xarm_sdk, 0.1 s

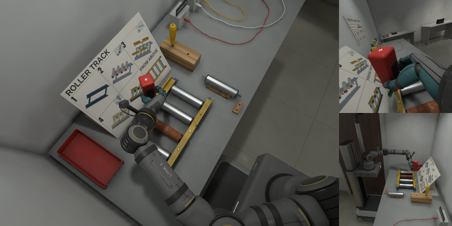R 626 -44 210, 71 -42 -57, -53 -85 -2, 37, tips 14 12 106, 19 61 106, 3 62 106. Base. Camera 402 176 813, 19 -30 -94, -84 -54 0
arm.set_servo_cartesian([625.8, -43.6, 210.4, -178.0, -55.3, -33.4])
arm.set_gripper_position(389)
arm.move_thumb(13.7, 12.0, 106.1)
arm.move_index(18.8, 61.4, 106.0)
arm.move_middle(3.2, 61.5, 106.1)
base.move(0.0, 0.0, 0.0)

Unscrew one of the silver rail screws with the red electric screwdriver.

arm.set_servo_cartesian([629.1, -47.3, 200.6, -178.0, -55.3, -33.4])
arm.set_gripper_position(232)
arm.move_thumb(15.2, 29.7, 103.7)
arm.move_index(17.6, 49.6, 104.1)
arm.move_middle(3.6, 53.8, 103.7)
base.move(-0.1, 0.0, 0.0)
